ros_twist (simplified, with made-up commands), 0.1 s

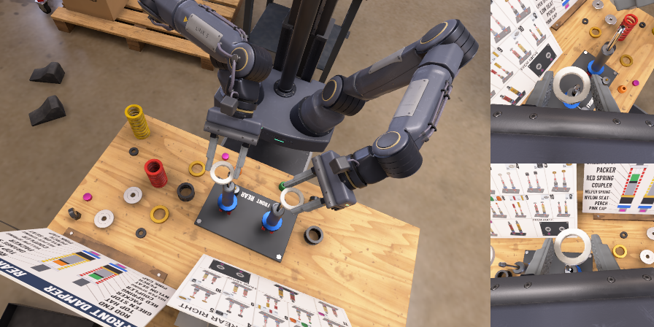R 535 -11 323, 72 9 -69, 13 -99 1, 51. L 519 153 296, 39 -60 -70, -83 -55 0, 51. Base. Camera 799 99 916, -45 -11 -89, -39 92 8

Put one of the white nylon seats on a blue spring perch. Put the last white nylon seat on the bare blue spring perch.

right_twist: {linear: {x: -0.058, y: 0.031, z: -0.105}, angular: {x: 0.02, y: 0.04, z: 0.08}}
right_gripper: {position: 0.042}
left_twist: {linear: {x: -0.004, y: -0.022, z: -0.104}, angular: {x: 0.00, y: 0.00, z: 0.00}}
left_gripper: {position: 0.042}
cmd_vel: {linear: {x: 0.000, y: 0.000}, angular: {z: 0.00}}
